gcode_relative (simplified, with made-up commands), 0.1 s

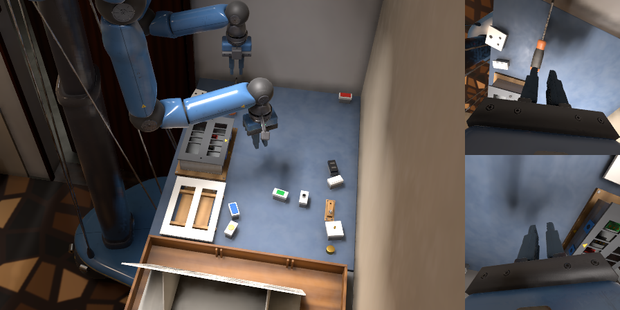R 422 -154 930, 4 5 -100, -97 -23 -5, 18. L 374 137 981, -1 0 -100, 100 -8 -1, 19. Base. Camera 237 -1322 2214, 6 66 -75, 100 -8 0

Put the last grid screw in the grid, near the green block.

T1 G91 G1 X16.4 Y-18.8 Z-0.4 A-1.6 B-0.3 C1.6 S17.8
